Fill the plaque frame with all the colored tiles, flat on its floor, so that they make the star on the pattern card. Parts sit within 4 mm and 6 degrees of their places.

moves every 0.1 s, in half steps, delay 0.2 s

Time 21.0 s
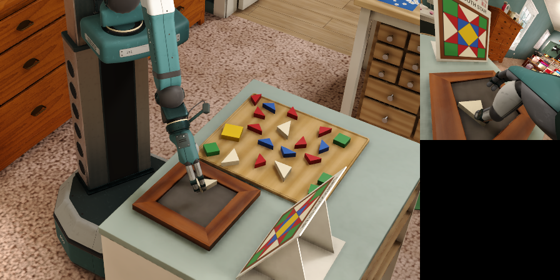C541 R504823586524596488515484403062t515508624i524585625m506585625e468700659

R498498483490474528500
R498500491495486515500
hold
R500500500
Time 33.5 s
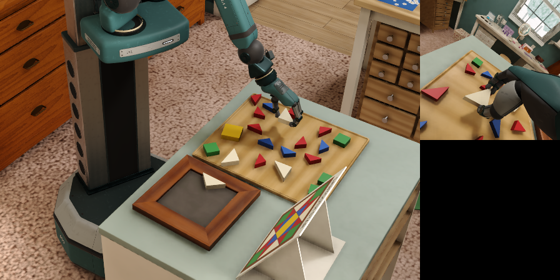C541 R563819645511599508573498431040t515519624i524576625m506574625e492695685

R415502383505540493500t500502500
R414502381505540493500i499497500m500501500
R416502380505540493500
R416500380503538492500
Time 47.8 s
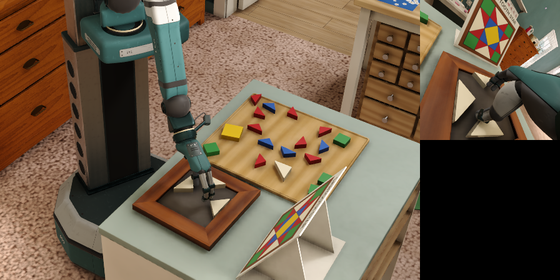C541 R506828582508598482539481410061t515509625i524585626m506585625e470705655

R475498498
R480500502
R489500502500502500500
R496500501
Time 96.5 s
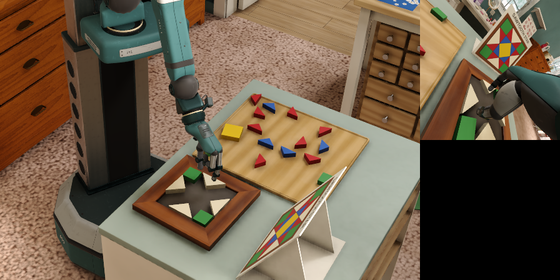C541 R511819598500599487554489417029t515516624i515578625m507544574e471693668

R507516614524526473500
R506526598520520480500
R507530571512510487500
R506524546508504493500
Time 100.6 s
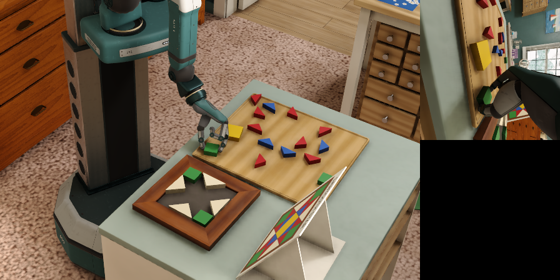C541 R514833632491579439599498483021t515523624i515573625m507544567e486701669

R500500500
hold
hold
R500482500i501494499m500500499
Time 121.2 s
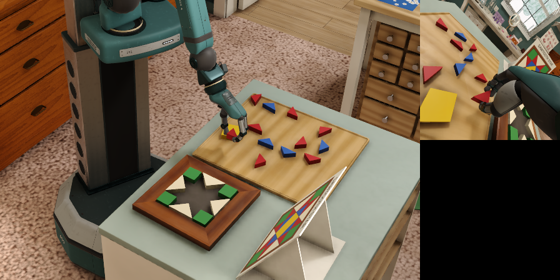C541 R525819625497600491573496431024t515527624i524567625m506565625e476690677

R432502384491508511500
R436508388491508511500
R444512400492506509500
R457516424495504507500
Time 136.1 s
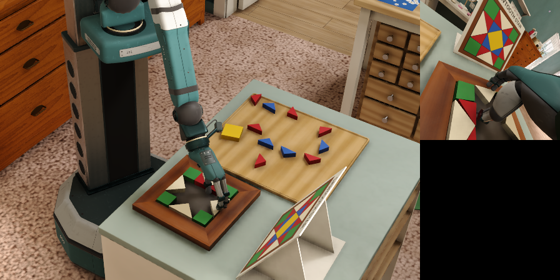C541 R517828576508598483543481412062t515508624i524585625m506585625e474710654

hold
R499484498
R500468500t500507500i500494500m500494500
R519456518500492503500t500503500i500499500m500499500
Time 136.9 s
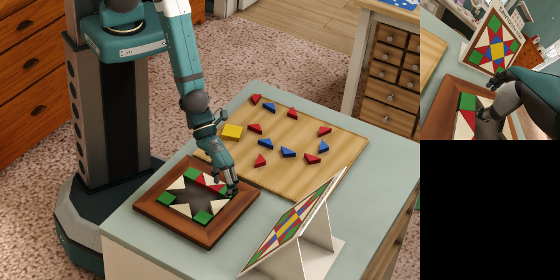C541 R527819585506598483555482418050t515515624i524579625m506580625e476703660

R599500594496464511500t500504500i500495500m500495500
R600498596498464510500
R599500597498464510500t500501500i500499500m500499500
R600502599496464511500t500506499i500497499m500497499
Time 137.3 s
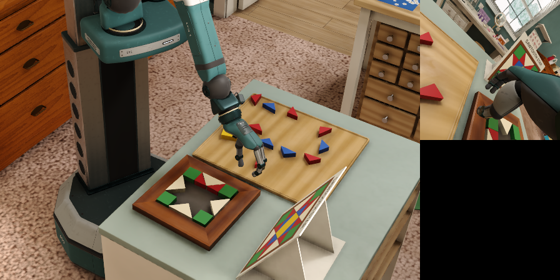C541 R543819601503598481573485433041t515519624i524574625m506575625e484701668

R600502599496462511500t500501500i500499500m500499500
R600500599495462510500t500505500i500497500m500497500
R599500597495464510500t500499500i500501500m500500501
R599500597495464510500t500499500i500501500
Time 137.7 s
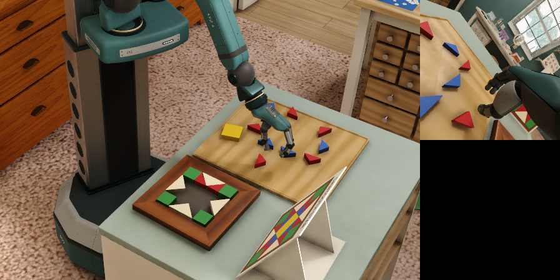C541 R565819623500598478590491458035t515522624i524572625m506572625e493701677

R600500599494464508500m500501500
R600500599494464508500
R597504598494466508500
R589512589497472505500
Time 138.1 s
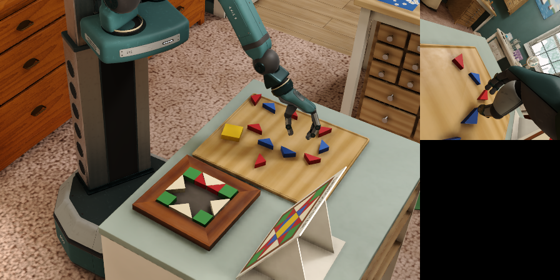C541 R585819642499596474598496483037t515521624i524573625m506573625e502704685

R578522580498478504500
R557526559500486500500
R537524539502494499500
R517514520502498499500
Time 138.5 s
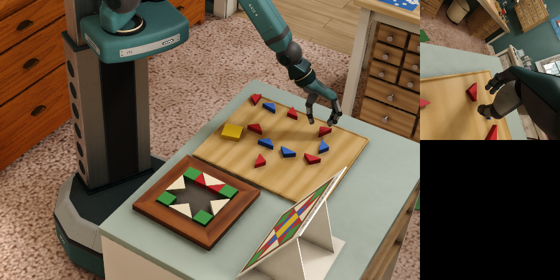C541 R598823655500596472600499496038t515521624i524573625m506573625e510711691

hold
hold
hold
R500514500
R500530500
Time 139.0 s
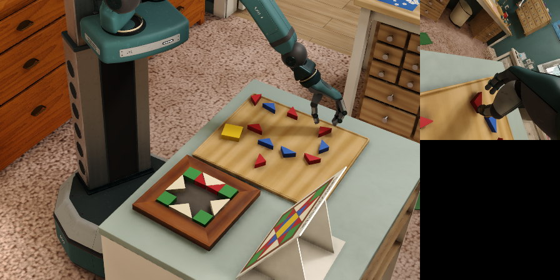C541 R600825658501596473600498497038t515521624i524573625m506573625e511713692

R500538500
R500532500t500503500i500496500m500497500
R498520501t500504500i500498500m500498500
Rt500503500i500497500m500497500
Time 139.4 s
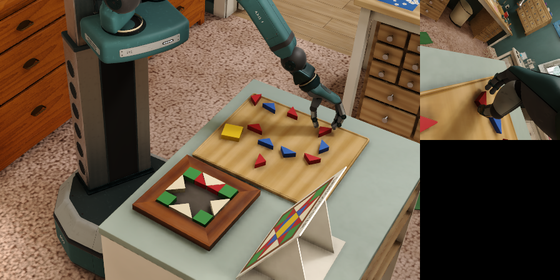C541 R600831658501596473600498497038t515521624i524573625m506573625e513717691

Rt500503500
R499498498502502499500t500499500i500501500m501500500
R499498496507508499500t500503500i500498500m500498500
R500498494513516499500t500499500i500499500m500499500
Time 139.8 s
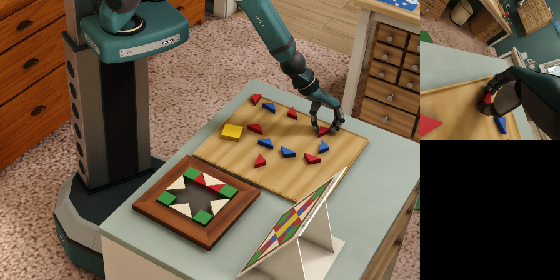C541 R600832658501596473600498497031t515524624i524570625m506570625e514717691

R501500492519524497500
R499500490521528497500t500499500
R498498491520528496500
R499498493516522497500t500504500i500497500m500497500
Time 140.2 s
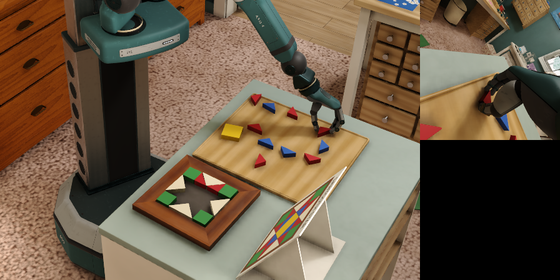C541 R600832657499599485598498481031t515524624i524569625m506569625e514718689

R499500496509512498500i500498500m500498500
Ri500497500m500497500
Ri500499499m500499499
Rt500506499i500498500m500497499
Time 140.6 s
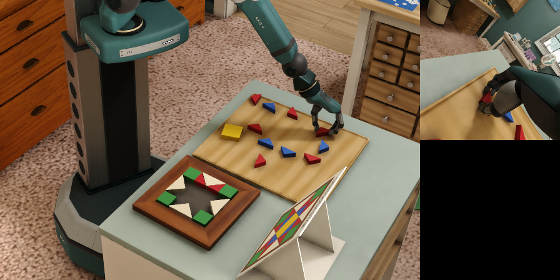C541 R600832656500600492596498471027t515526624i524568625m506568625e513718689

Rm500498499
Rt500506499i499497500m500496500
Rt500506499m500496499
Rm500495499
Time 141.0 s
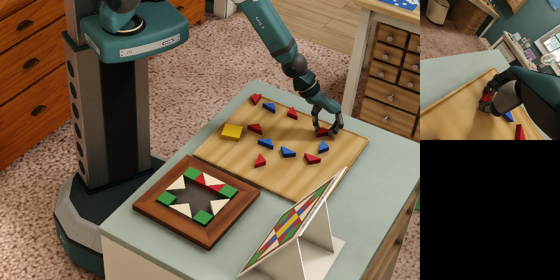C541 R600832656500600492596498471024t515527624i524566625m506567625e513718689

Rt500505499m500497499
Rt500503499
Ri500499500
Rt500502500m500498500
R500498500
R500484500
R497466500t500502499
R491444492502504499500i500500499
R477434480503510497500
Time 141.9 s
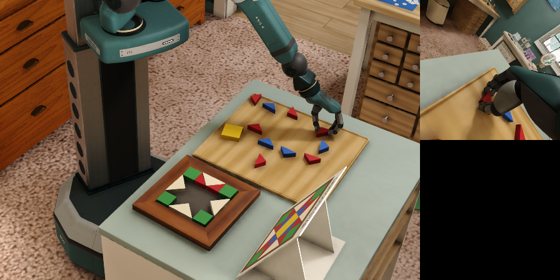C541 R600830656500600492596498471025t515526625i524566626m506567626e512716689

R450448456507520496500t500502500m500499499
R422476433509530495500t500504500i500499501m500497499
R403494417512538492500t500507499i499498500m500496498
R398500414511540491500i499497500
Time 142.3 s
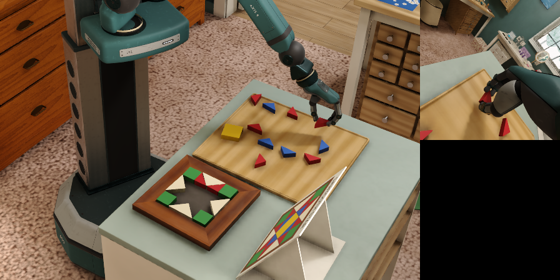C541 R593820650501600495592497462025t515526624i524566625m506567626e505707687

R398500414511540491500t500506499m500496499
R397500413511540491500t500504499i500498500m500497500
R395500411511542491500t500503499i500499500
R395500411509542489500m500498499
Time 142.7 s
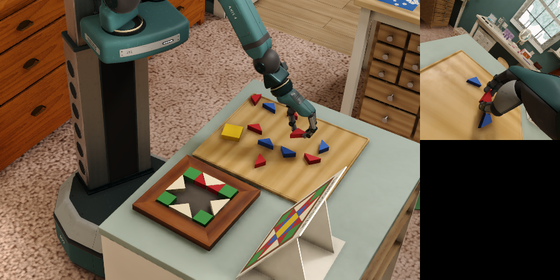C541 R573819634508600502578495437024t515527625i524565625m506567625e496701680

R395500411509542489500t500502500
R395500411509542489500i500500499
R394500412508544488500
R395502414508542488500
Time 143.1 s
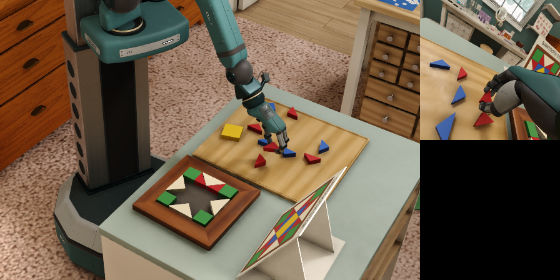C541 R550819614518598505551495414025t515526625i524565625m506567625e486699672

R394502412506542489500i500500501
R394502412505542488500
R392500414504542486500t500502499
R395502417505542488500
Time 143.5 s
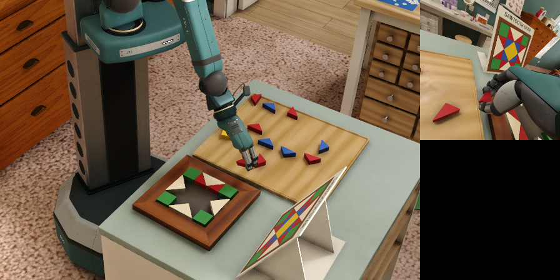C541 R530819597528596503523497403025t515527625i524566626m506567625e477699665

R400506420504536489500
R410508428500528494500
R431510446499518498500
R456510465
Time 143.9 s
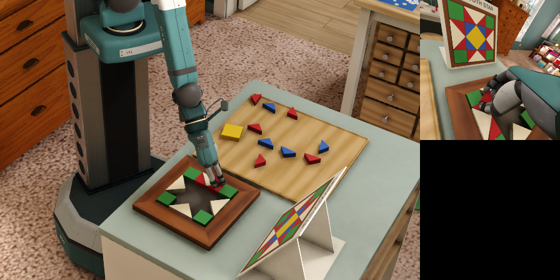C541 R511820581536593498497498400025t515526624i524566626m506567625e469702658

R477508483
hold
R496500498500500500500
hold
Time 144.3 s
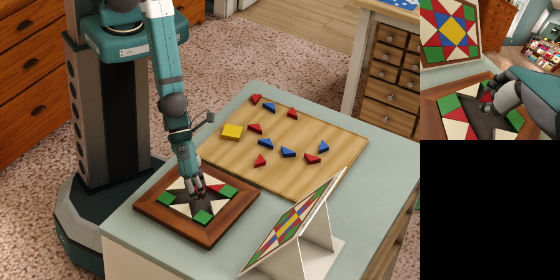C541 R506822576535593496494498400025t515526624i524566626m506567625e467703656

hold
R500508500499502498500
R498516501
R500524500
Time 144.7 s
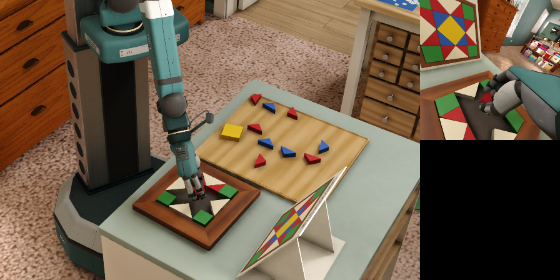C541 R505823576536593495493498400025t515526624i524566626m506567625e467704655

R500528500
R500526500
R500520500t500501500m500499500
R500516500
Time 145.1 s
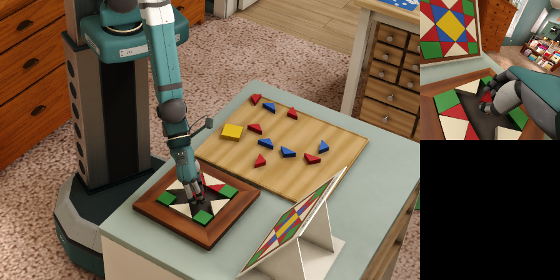C541 R506828576536593495493498400025t515526624i524566626m506567625e468707653

R500514500t500499500i500501500m500501500
R500508500t500497500i500503500m500503500
Rt500494500i500506500m500506500
Rt500495500i500505500
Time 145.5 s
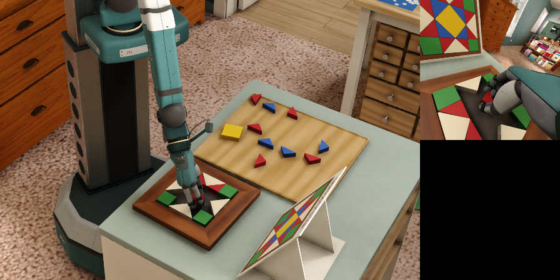C541 R506830576536593495493498400027t515525624i524567626m506568625e468709652

Rt500498500
hold
R500498500
R500482500
R500466500498498501500t500495500i500507500m500505500
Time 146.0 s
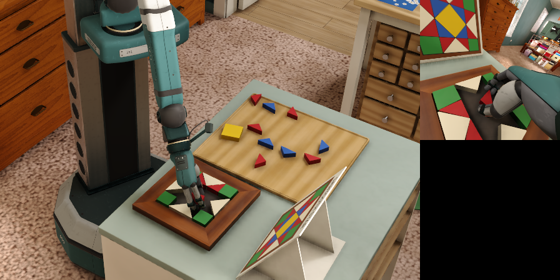C541 R505830576536593495493497400036t515521624i524572626m506573625e468709652

R506464498492484512500t500487500i500514499m500513500
R512474495484466524500
R517486493478456535500
R517494493476454537500
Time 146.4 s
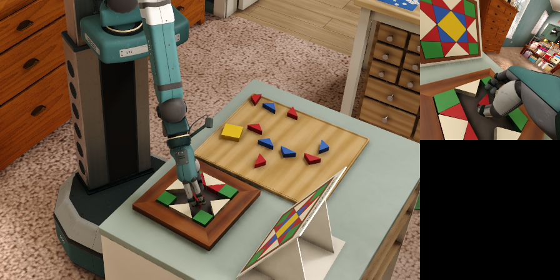C541 R506824575529596493504492400056t515512625i524583625m506583625e468705655

R514500495478460533500
R512500495483468526500
R509500498489482515500
hold
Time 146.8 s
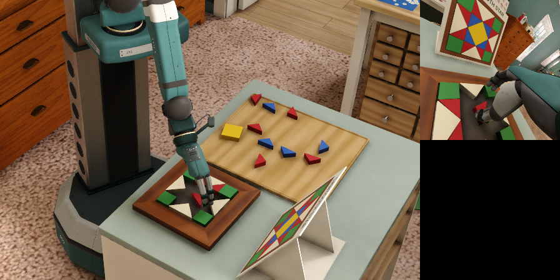C541 R508824574511598485533482407062t515508624i524586625m506585625e470706655

hold
hold
R498508501
R500518503
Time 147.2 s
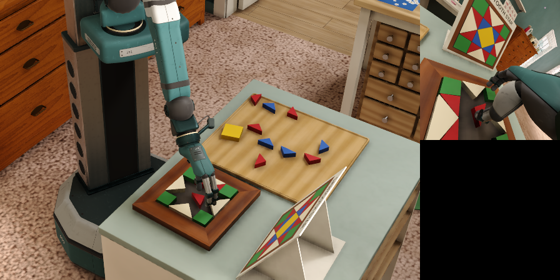C541 R509824574508598482538481410062t515508624i524586625m506585625e470706655

R500524503
R500522500
R498514491
R495504483500502500500
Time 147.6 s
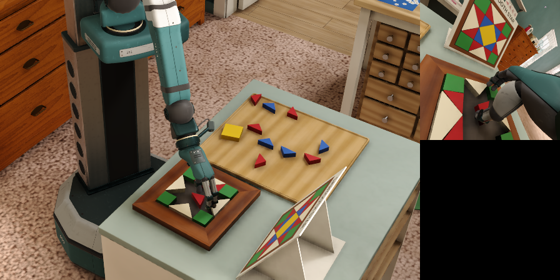C541 R509828574508598482538481410062t515508624i524586625m506585625e471708653

R494500476
R495500470500502500500
R494500468500502500500
R494500468500504500500
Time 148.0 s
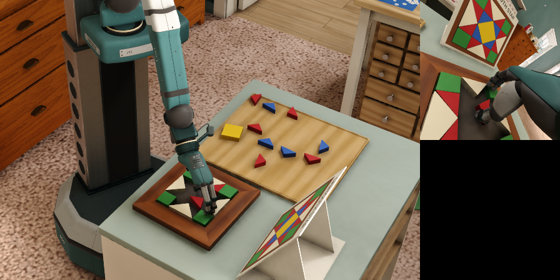C541 R508828569507598482537481409062t515508624i524586625m506585625e470711651

R495498470
R495500473500502500500
R496500480
R497500487
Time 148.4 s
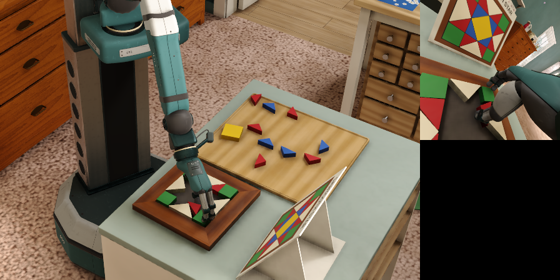C541 R507828563507598482535481408062t515508624i524586625m506585625e470713649

R499500493
hold
hold
hold
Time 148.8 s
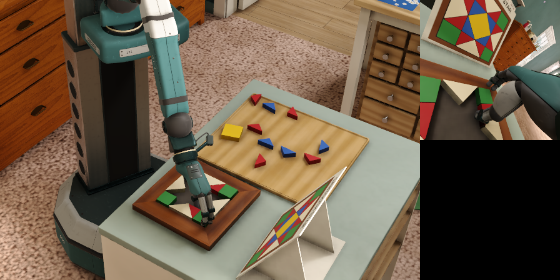C541 R507828561507598482535481408062t515508624i524586625m506585625e470714649

R500484503
R504470507t500506500i499493500m500494500
R517458522500492503500t500512500i499487500m500488500
R533456543498484510500t500512500i500487500m500488500
R554470570496470517500t500511500i500489500m501489500
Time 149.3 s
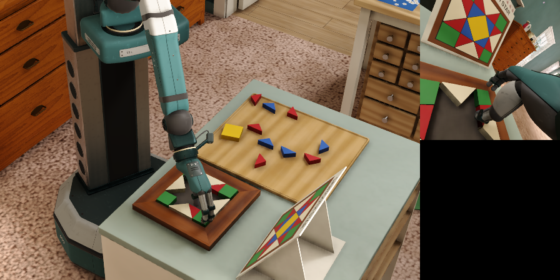C541 R507824562507598482535481408057t515511624i524582625m506583625e469710651

R569488591497462521500t500502499i500499500m500499499
R578498601496456522500t500505499i500498500m500497499
R581500604494454524500t500499500i500501500m500499500
R581500604493452522500t500503500i500497500m500496500
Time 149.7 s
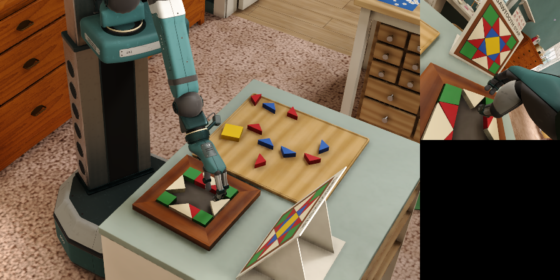C541 R518819577499598480557484419035t515522624i524572625m506572625e475703660

R582502606493452522500m500498500
R581504607493452522500i500499500
R580504606493454519500i500499500
R573514598493460514500t500502500i500499500m500499500
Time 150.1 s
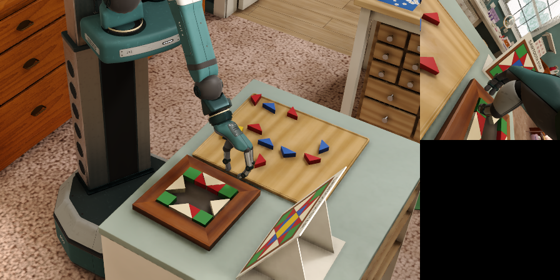C541 R535819601490595471585493447030t515524624i524569625m506569625e482699669

R564526585497470508500t500499500i500501500m500501500
R547528563501482504500t500503500i500499500m500499500
R530524540503492500500t500499500i500500501m500500501
R516514521502496499500i500499500
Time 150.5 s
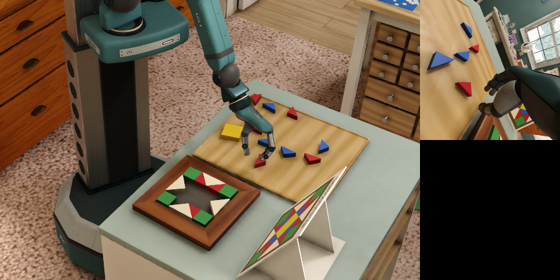C541 R546823616490594466594498466029t515525624i524569625m506569625e489699674

hold
hold
Ri500501500
R500502500
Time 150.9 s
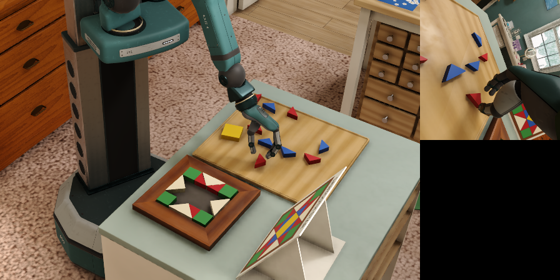C541 R549825620491594466595498469029t515524624i524568625m506569626e490700675

R500514500
R500528500
R500536500
R500532500t500504500i500496500m500497499
R500520500t500503500i500499500
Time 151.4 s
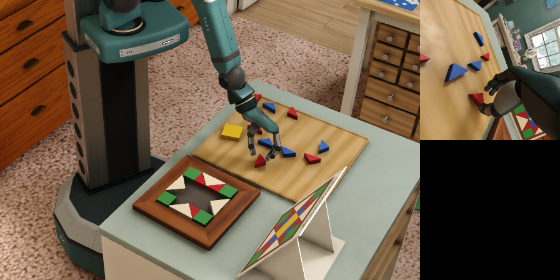C541 R549829620491594467595498469030t515524624i524569625m506569626e492704673

Rt500503500i500497500m500497500
Rt500502500m500498500
Rt500505499i500497499m500497499
Rt500505499i500497499m500497499
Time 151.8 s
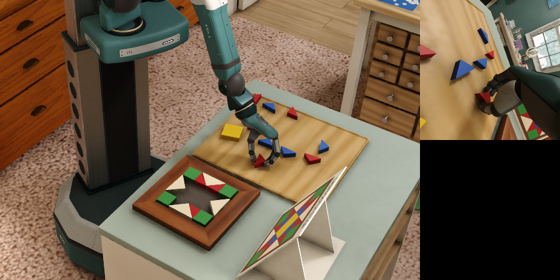C541 R549832620491594467595498469023t515528624i524566625m506565625e493705672

R500500500502502499500i500497499m500497499
R499500498506508498500
R498498494512516495500
R498498491519526491500t500504499
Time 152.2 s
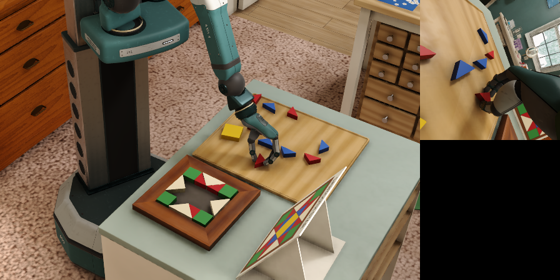C541 R549832620491595470594498465019t515530624i524564625m506563624e493705672

R496498490522530489500
R496498490520528490500t500503500
R496498493515522492500
R497500497509514495500i499498500m500498500
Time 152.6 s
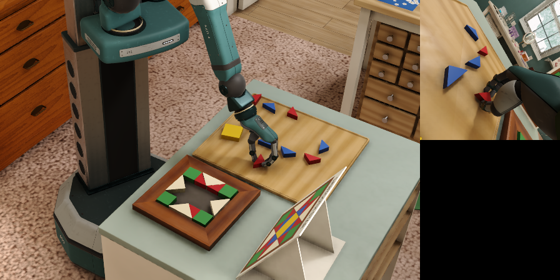C541 R549832619493598483586498449018t515530623i524564625m506563624e492705671

Rt500504499i499497500
Rm500497500
Rt501505499
hold
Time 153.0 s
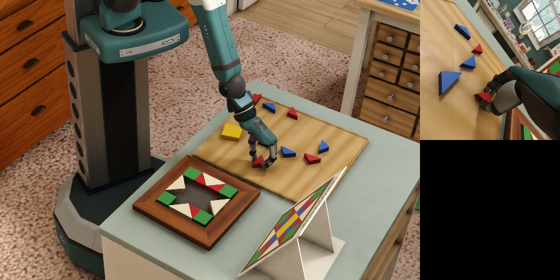C541 R548832618494599488583498444018t515530624i523564625m506563625e492705670

hold
R500482500t500505499i500497499
R499462498
R486440491502506499500
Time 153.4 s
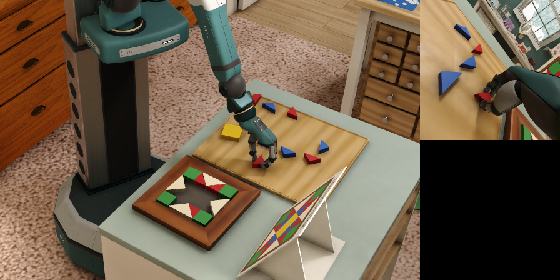C541 R548831618494599488583498444018t516531624i523564625m506563625e492705671

R470434478503514497500
R439452452508528493500
R411480432509542489500
R393496418511548488500
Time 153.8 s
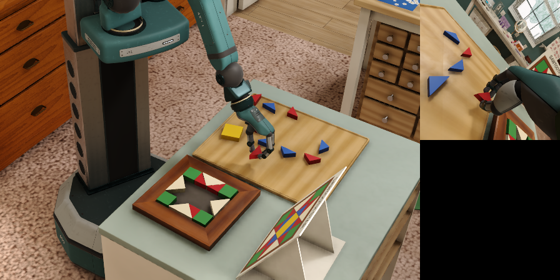C541 R542820614496599490577497436017t515530624i524563625m506563625e485697673

R387500413512550487500
R385500412511552485500
R384502413508550485500
R389508419506544489500
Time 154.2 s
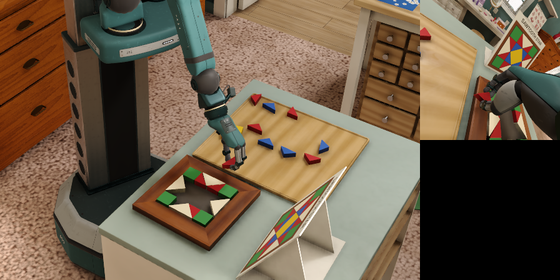C541 R521819597504600499549497413017t515531624i524563625m506563625e475697666

R398514427503536492500
R426518446500522497500
R450518464498510501500
R474510483
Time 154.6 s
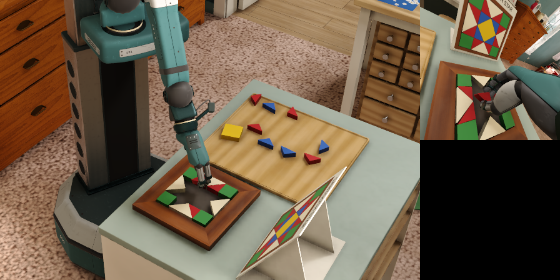C541 R503822583510599501526498403017t515531624i524563625m506563625e467700659

R489504494
hold
hold
R499510498
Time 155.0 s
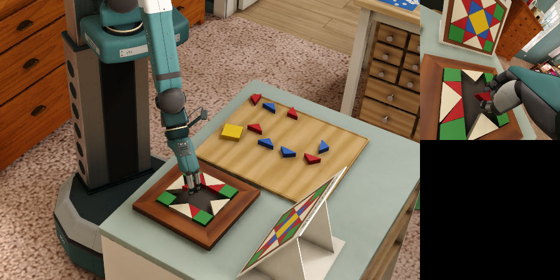C541 R500823581509600500524498403017t515531624i524563625m506563625e466701657

R499518498
R499526498
R500526500t500504499i500498500
R498524501t500501500i500499500m500499500
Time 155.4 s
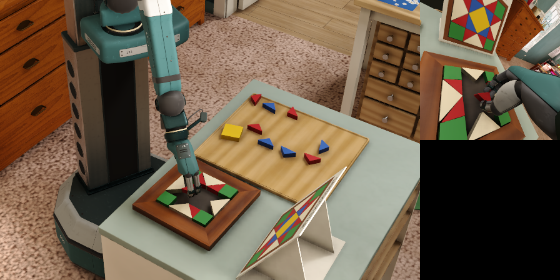C541 R500826581509600500525498403017t515531624i524563625m506563625e466703656

R500516500t500499500i500501500m500501500
R500510500t500497500i500503500m500503500
R500504500
hold
